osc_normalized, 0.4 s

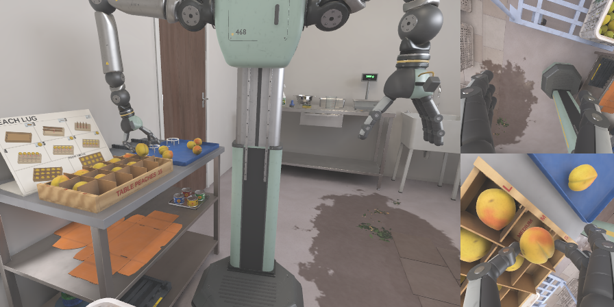R 19 -521 115, -17 23 -96, -55 78 29, 49, tips 0 -34 145, 23 78 145, 0 32 146, -23 78 145. L 432 365 303, 0 0 -100, 0 -100 0, 126, tips 0 76 145, 23 -74 147, 0 -74 147, -23 -74 147. Base. Camera 1098 89 421, -95 -17 -27, -18 98 2

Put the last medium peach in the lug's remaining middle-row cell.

[-0.007, 0.031, -0.289, 0.000, 0.002, -0.010, 0.46, 0.000, 0.000, 0.000, 0.000, 0.000, 0.000, 0.000, 0.000, 0.000, 0.000, 0.000, 0.000, -0.001, -0.002, 0.001, 0.000, 0.000, 0.000, -1.00, 0.000, 0.000, 0.000, 0.000, 0.000, 0.000, 0.000, 0.000, 0.000, 0.000, 0.000, 0.000, 0.000, 0.000, 0.000]
